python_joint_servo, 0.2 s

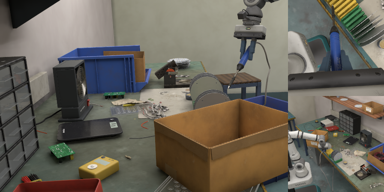R joints 10 -15 124 18 70 -90, 371 9 966, 9 28 -96, 96 -28 1, 22. Torso joints 295. Camera 250 1390 1201, 36 -89 -27, -93 -36 -5
arm.servo_j([0.183, -0.263, 2.158, 0.316, 1.222, -1.574])
arm.gripper.move(0.022)
torso.move(0.295)

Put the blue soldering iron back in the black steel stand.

arm.servo_j([0.320, -0.239, 2.103, 0.303, 1.280, -1.678])
arm.gripper.move(0.000)
